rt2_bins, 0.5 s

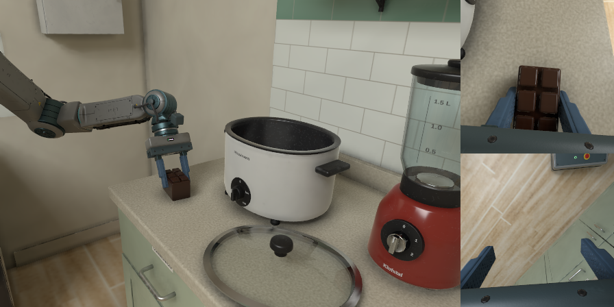R 450 -378 1277, 0 0 -100, 0 100 0, 110. L 532 401 936, 29 -40 -87, -81 -59 0, 49. Camera 764 -373 1326, -11 93 -36, 99 13 3

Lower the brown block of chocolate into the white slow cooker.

0 128 128 128 128 128 128 0 128 128 150 128 128 128 165
